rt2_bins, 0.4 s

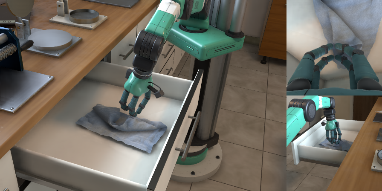R 625 344 780, 6 -18 -98, 95 30 0, 3, tips 18 -10 146, 18 9 146, -18 9 146, -18 -9 146. Camera 1143 1090 1433, -50 -67 -55, -82 57 5

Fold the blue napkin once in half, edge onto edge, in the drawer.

0 128 128 127 128 128 128 219 128 127 128 128 129 128 128 130 128 128 126 128
